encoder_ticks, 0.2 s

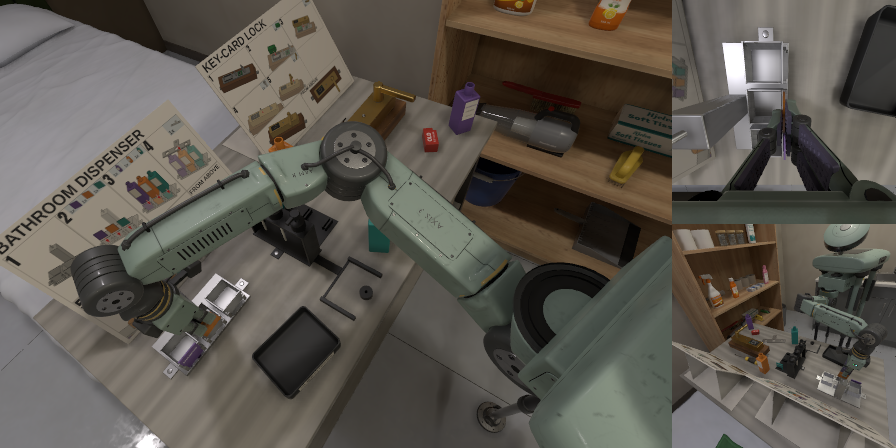R joints -3 110 -93 85 107 -95 -22, 623 381 863, 4 -12 -99, -94 -33 0, 2. Torso joints 566. Base. Camera 258 271 1509, 48 -28 -83, -61 -79 -9
2014,3298,985,3017,3271,963,1796,2,566,0,0,2048

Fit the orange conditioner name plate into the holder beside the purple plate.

2013,3296,983,3019,3268,965,1799,0,566,0,0,2048
